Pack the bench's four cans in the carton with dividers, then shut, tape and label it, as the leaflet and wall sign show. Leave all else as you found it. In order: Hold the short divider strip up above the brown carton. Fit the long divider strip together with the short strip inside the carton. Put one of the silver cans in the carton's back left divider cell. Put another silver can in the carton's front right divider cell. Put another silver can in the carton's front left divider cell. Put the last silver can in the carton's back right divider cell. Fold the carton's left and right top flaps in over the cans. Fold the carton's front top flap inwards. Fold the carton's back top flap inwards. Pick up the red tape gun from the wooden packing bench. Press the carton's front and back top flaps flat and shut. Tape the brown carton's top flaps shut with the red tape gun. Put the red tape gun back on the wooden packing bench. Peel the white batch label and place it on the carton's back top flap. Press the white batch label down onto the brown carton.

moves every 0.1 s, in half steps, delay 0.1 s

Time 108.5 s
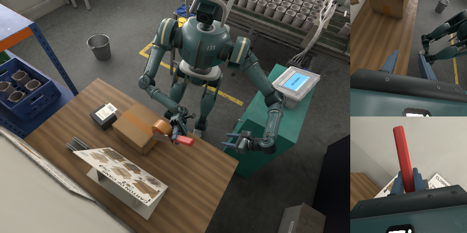C559 R508704342484467407453419536022e466723448 L576728359434564540552500585050e641699405

R508530494509500511500
R503528499509500511500
R499526502507500511500
R497528501507502511500
R497530497507502511500
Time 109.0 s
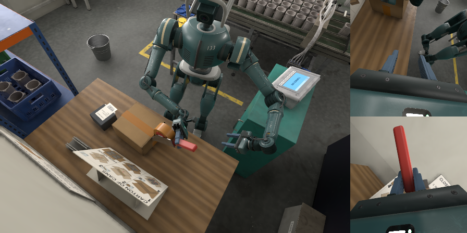C559 R511712341487472405460414531022e467724448 L576728358434564540552499585050e641699405

R499534497508502509500
R498540499508502509500
R498542499
R496540499
R487516508500500500500e491502503
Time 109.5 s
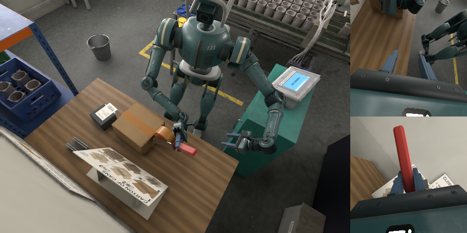C559 R512723340488475404464411528022e470727449 L576728359434564540552499585050e641699405

R476488517492500491500e479500508
R466474521488502486500e475502511
R465470523488502484500
R464468522488502484500
R465466523486502485500
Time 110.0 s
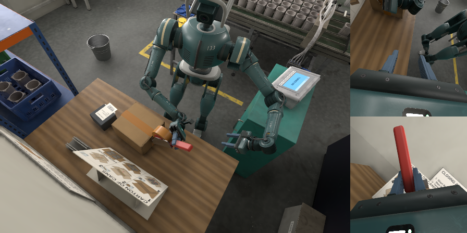C559 R507719344484467407452420536022e466727451 L576728358434564540552499585050e641699405

R465468523486502485500
R465468523488502486500
R468468521488502486500
R471472518489502488500
R482482511496502494500
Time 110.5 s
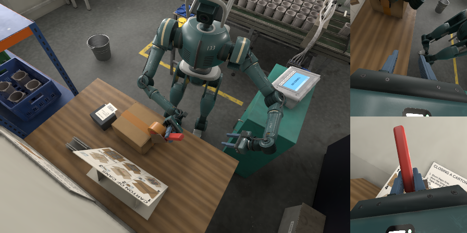C559 R498710350476457413437439547022e462729454 L576728358434564540552499585050e641699405

hold
R495496503
hold
hold
R512488487499502504500 L485490482496490492500
R524472476496502499500 L466482462495480484500
